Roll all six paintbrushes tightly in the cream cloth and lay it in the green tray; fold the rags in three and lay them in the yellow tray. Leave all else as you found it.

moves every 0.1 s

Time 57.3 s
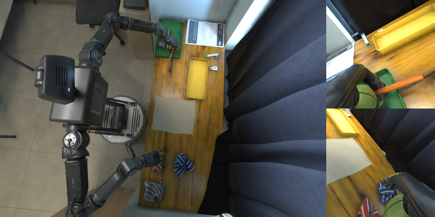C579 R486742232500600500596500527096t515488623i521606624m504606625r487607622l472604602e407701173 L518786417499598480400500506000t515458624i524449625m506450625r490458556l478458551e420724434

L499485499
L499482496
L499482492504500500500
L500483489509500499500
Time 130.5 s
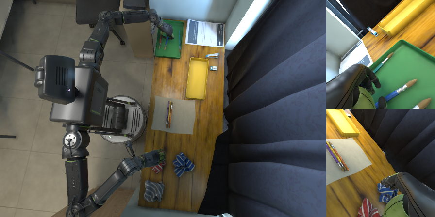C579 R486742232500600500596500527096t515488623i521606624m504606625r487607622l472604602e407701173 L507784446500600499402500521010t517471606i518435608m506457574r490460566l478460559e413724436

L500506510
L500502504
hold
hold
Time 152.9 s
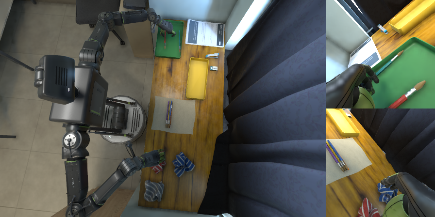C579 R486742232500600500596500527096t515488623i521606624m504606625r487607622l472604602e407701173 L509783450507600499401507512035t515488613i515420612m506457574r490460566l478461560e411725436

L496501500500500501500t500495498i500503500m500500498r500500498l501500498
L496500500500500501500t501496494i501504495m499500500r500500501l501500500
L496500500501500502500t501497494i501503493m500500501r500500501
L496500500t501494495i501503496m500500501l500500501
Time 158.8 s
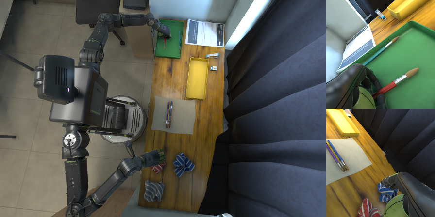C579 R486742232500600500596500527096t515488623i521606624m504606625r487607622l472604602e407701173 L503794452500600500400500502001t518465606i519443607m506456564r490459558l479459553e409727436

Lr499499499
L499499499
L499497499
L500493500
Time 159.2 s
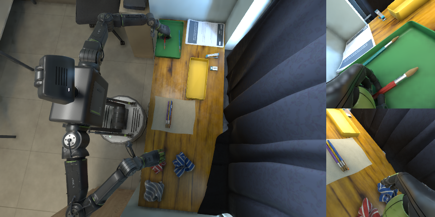C579 R486742232500600500596500527096t515488623i521606624m504606625r487607622l472604602e407701173 L503793451500600500400500502001t518466606i519443607m506455564r490458557l478459552e409726436

L500489500
L500487500
L500486499
L500487499
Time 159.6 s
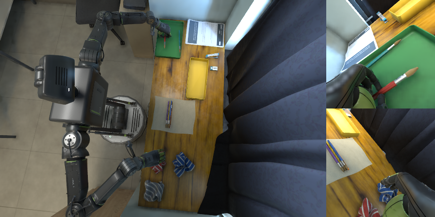C579 R486742232500600500596500527096t515488623i521606624m504606625r487607622l472604602e407701173 L503789452500600500400500502001t518466606i519443607m506455564r490458557l478459552e409723437

L500487499
L499487500
L500487500
L500488499
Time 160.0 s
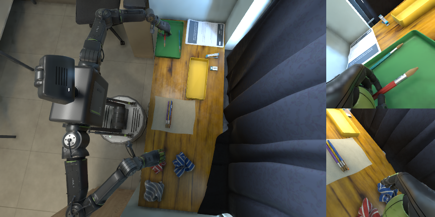C579 R486742232500600500596500527096t515488623i521606624m504606625r487607622l472604602e407701173 L503784452500600500400500502001t518466606i519443607m506455564r490458557l478459552e408720438

L500490498
L499494499
hold
hold
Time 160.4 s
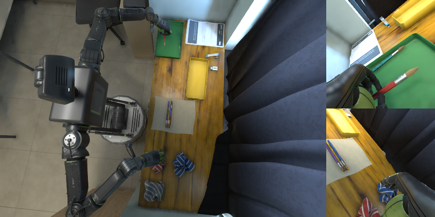C579 R486742232500600500596500527096t515488623i521606624m504606625r487607622l472604602e407701173 L503782452500600500400500502001t518466606i519443607m506455564r490458557l478459552e408719438

hold
L500498493
L499496486
L498494479
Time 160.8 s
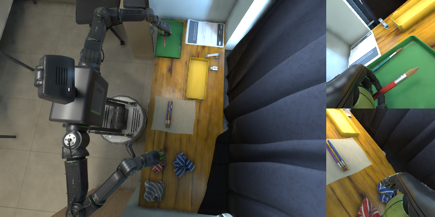C579 R486742232500600500596500527096t515488623i521606624m504606625r487607622l472604602e407701173 L503781448500600500400500502001t518466606i519443607m506455564r490458557l478459552e407718438

L497494474t500497499i501504498r500499500
L497494466e494498501
L498494460
L498494457
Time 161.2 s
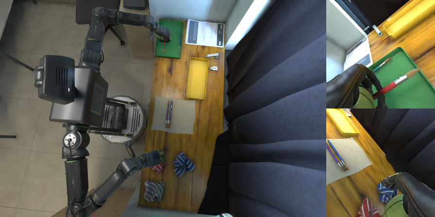C579 R486742232500600500596500527096t515488623i521606624m504606625r487607622l472604602e407701173 L502779435500600500400500502001t518466606i519443607m506455564r490458558l478459552e404718438

L499495457500500499500
L501497457500500497500
L502498457500501496500
L502499457499501496500
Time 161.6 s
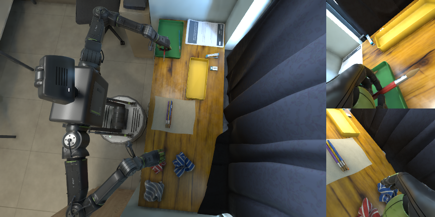C579 R486742232500600500596500527096t515488623i521606624m504606625r487607622l472604602e407701173 L503778414504600500400504503001t518466606i519443607m506455564r490458558l478459552e405717438

L503500457499501497500
L502500458500500497500
L502499459500500496500
L502501457499501496500
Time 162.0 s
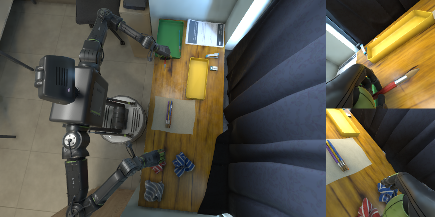C579 R486742232500600500596500527096t515488623i521606624m504606625r487607622l472604602e407701173 L504778399508600500400508504001t518466606i519443607m506455564r490458558l478459552e410720438

L502501457499501496500
L502500457499501497500
L502500457500501497500
L502500457500501496500
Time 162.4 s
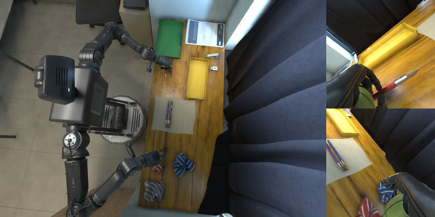C579 R486742232500600500596500527096t515488623i521606624m504606625r487607622l472604602e407701173 L506778378514599499401514505001t518466606i519443607m506455564r490458558l478459552e415738430

L502501457500500496500
L502501457500500497500
L502500458499501497500
L502500458499501496500
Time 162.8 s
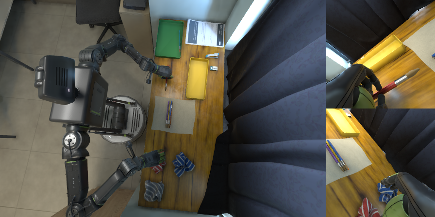C579 R486742232500600500596500527096t515488623i521606624m504606625r487607622l472604602e407701173 L507779359519598498402519506001t518466606i519443607m506455564r490458558l478459552e423753418

L502500458500501496500
L502500457500501496500
L502500457500501497500
L502500458500501497500
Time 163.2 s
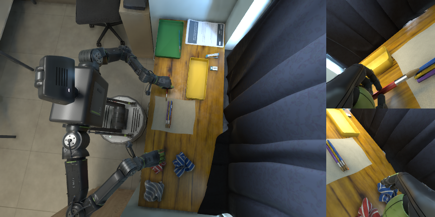C579 R486742231500600500596500527096t515488623i521606624m504606625r487607622l472604602e407701173 L508779340524597498403525507001t518466606i519443607m506455564r490458558l478459552e430763404

L502500459500501496500
L502500458499501496500e513511466
L502501458499501496500e512509466
L502500459500501496500e511508465
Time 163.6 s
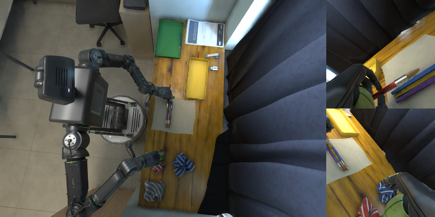C579 R486742231500600500596500527096t515488623i521606624m504606625r487607622l472604602e407701173 L510779322530595498405530508001t518466606i519443607m506455564r490458558l478459552e436768389

L501501459500500497500e509508465
L501504459499500497500e508506465
L500508461499501497500
L499510467
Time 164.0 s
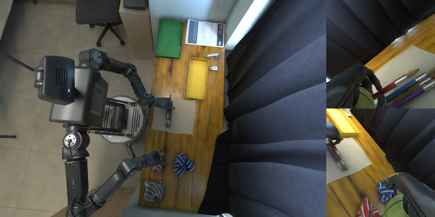C579 R486742231500600500596500527096t515488623i521606624m504606625r487607622l472604602e407701173 L511782304534594497406534509001t518466606i519443607m506455564r490458558l478459552e439771374

L498512475
L498511482
L498509488
L499504494
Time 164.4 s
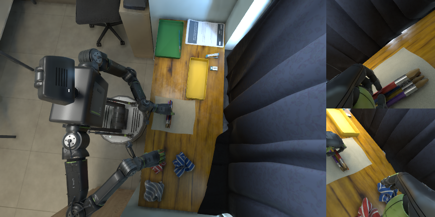C579 R486742231500600500596500527096t515488623i521606624m504606625r487607622l472604602e407701173 L510786297534594497406534509001t518466606i519443607m506455564r490458558l478459552e438773367

hold
hold
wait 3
L499499503
hold
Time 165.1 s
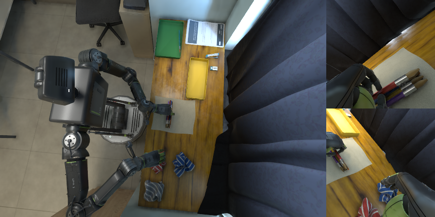C579 R486742231500600500596500527096t515488623i521606624m504606625r487607622l472604602e407701173 L510786297534594497406534509001t518466606i519443607m506455564r490458558l478459552e438773367

hold
hold
L500500501500499500500
L500501501
L499502501500499500500
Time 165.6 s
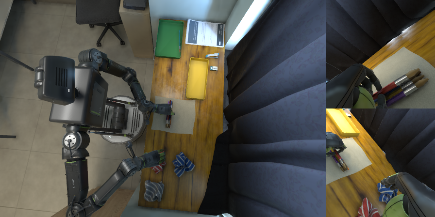C579 R486742231500600500596500527096t515488623i521606624m504606625r487607622l472604602e407701173 L510787297534594497406534508001t518466606i519443607m506455564r490458558l478459552e438773367

L499503500500499500500
L499504500500498500500
L499504500
L499503501
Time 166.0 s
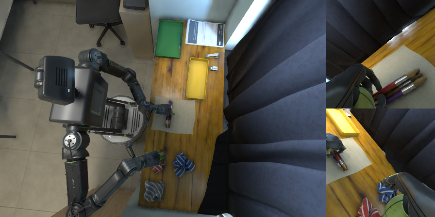C579 R486742231500600500596500527096t515488623i521606624m504606625r487607622l472604602e407701173 L510789297534594498406534506001t518466606i519443607m506455564r490458558l478459552e437773366

L500502501500499499500
hold
L499500501
hold
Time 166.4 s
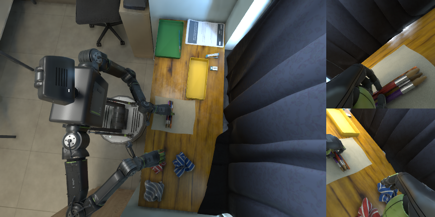C579 R486742231500600500596500527096t515488623i521606624m504606625r487607622l472604602e407701173 L510790297534594498406535505001t518466606i519443607m506455564r490458558l478459552e437773366

L499499501
Li500503499
Lt500499500i500501500
Lt500501500i500499500
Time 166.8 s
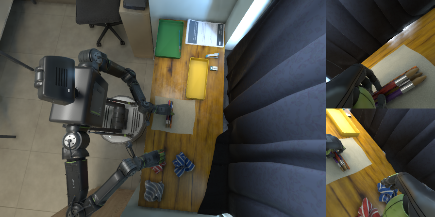C579 R486742231500600500596500527096t515488623i521606624m504606625r487607622l472604602e407701173 L510789297534594498406535505002t518466606i519443608m506455564r490458558l478459552e437773366

Lt500504501i500497499
Lt500505501i500496500
Lt500504500i500497500
Lt500501499i500497500m500500501r500500501l500500501
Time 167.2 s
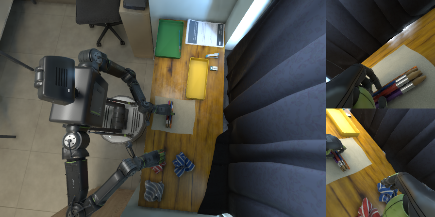C579 R486742231500600500596500527096t515488623i521606624m504606625r487607622l472604602e407701173 L510789297534594498406535505009t518471607i519439607m506455564r490458558l478459552e437773366

Lm500500502
Li499498500m500501505r500500503l500500503
Lt500499500m500500506r500499504l501502505
Lm500500506r500502505
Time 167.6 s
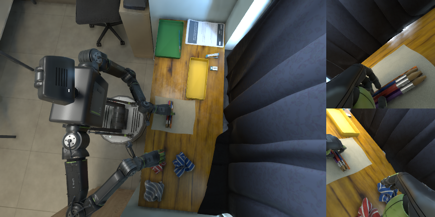C579 R486742231500600500596500527096t515488623i521606624m504606625r487607622l472604602e407701173 L510789297534594498406535505009t518470606i518437607m506456569r490458561l478459555e437773366

Lm500501505
Lm500500502r500502503l500500502
Lm500500502
L499496501t500501500i500499500r500500502l500500501
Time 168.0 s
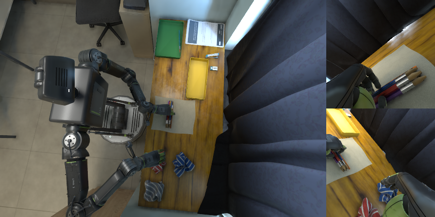C579 R486742231500600500596500527096t515488623i521606624m504606625r487607622l472604602e407701173 L510789297534594498406534505008t518470606i518437607m506456573r490460565l478461559e437773366

L499489501
L500481502t500503500i500497500
L500474503e511494499
L500474513500500501500t499505501i499495500
